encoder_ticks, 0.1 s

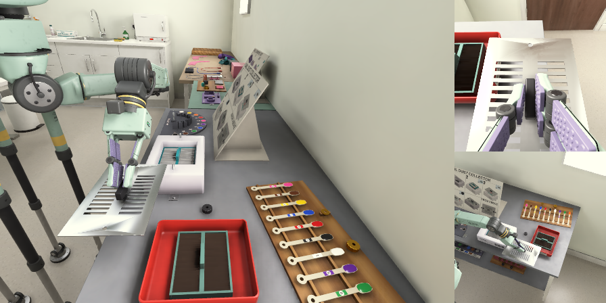R joints -51 87 73 131 81 59 1, 595 -253 128, 10 -70 -70, -99 -14 0, 11. Torso joints 597. Base. Camera 828 -601 415, -5 86 -50, 99 9 5
1472,3033,2883,3538,2968,2725,2063,11,597,0,0,2048

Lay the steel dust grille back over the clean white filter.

1404,3011,2832,3523,2892,2782,2143,0,597,0,0,2048
